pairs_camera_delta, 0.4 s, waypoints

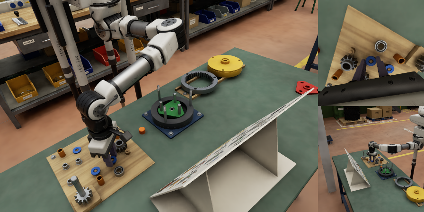R -155 171 711, 8 77 63, -18 63 -75, 29. Base. Camera 591, -8 -77 -63

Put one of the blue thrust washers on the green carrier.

position x=-2 y=-15 z=-13 rotation rx=+0.1 ry=+0.5 rz=-0.3 grip=-12 | base forward=+0 left=+0 turn_left=+0.0
